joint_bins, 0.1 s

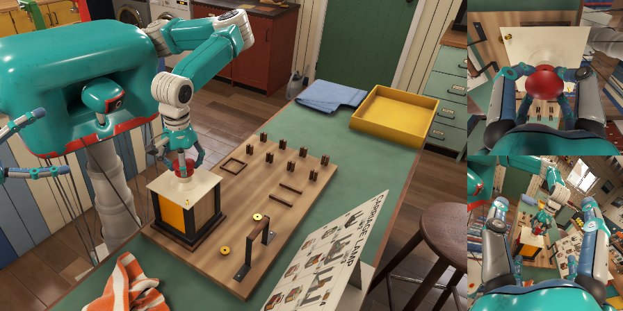R joints 35 45 5 103 128 -80 62, 416 -215 1274, -4 100 -7, 97 2 -26, 126, tips 0 -73 123, 72 0 123, 0 72 123, -72 0 123. L joints 103 34 -88 92 -74 81 -47, 442 58 1095, 0 4 -100, -53 -85 -3, 42, tips 0 27 122, 28 0 122, 0 -29 123, -28 0 122. Torso joints 531. Camera 1014 -299 1628, -59 54 -60, 67 74 2

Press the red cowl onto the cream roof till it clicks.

128 128 128 128 128 128 128 255 128 128 128 128 128 128 128 128 128 128 128 128 128 128 128 128 128 128 128 57 128 128 128 128 128 128 128 128 128 128 128 128 128
